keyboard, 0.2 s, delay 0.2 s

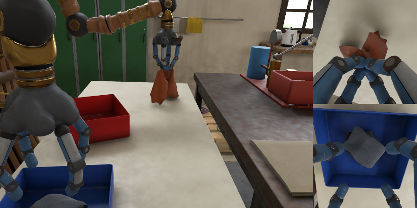R -196 302 389, 0 100 0, 58 0 82, 110, tips 0 -65 179, 65 0 179, 0 65 179, -65 0 179. L 55 259 1156, 2 100 0, -27 1 -96, 0, tips 0 10 178, 11 1 179, -1 -9 178, -11 -1 178. Camera 442, 1 36 93, 100 -3 0

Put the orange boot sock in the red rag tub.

L> a25 r29 s27 k1 l5 x1
